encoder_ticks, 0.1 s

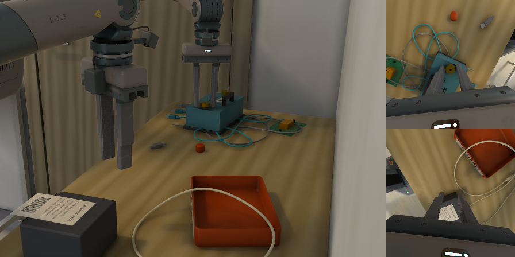R joints 92 40 -82 111 95 -98 9, 561 -186 142, -1 0 -100, 89 -46 -1, 42. L joints 110 61 -114 114 96 -80 -12, 534 365 87, -1 0 -100, -88 -47 0, 35. Torso joints 682. Base. Camera 944 -843 466, -32 88 -34, 94 35 2
3090,2504,1120,3307,3125,928,2145,42,3296,2743,747,3346,3139,1138,1916,35,682,0,0,2048

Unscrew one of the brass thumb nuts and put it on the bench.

3090,2504,1120,3307,3125,928,2145,42,3296,2745,748,3350,3133,1140,1918,30,682,0,0,2048
